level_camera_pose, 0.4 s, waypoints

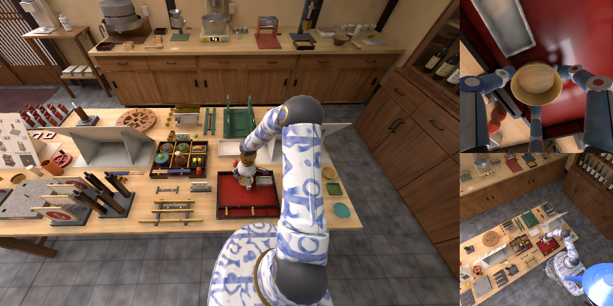R 81 792 475, 2 100 0, -79 2 -62, 69, tips 0 -42 147, 38 21 147, -37 20 147. Base. Camera 825, 0 77 63, 100 0 0
R520698369502600500421502438069t500500500i500500500m500500500 B500500500

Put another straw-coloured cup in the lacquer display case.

R520693369502600500421502438080t500494500i505503500m496503500
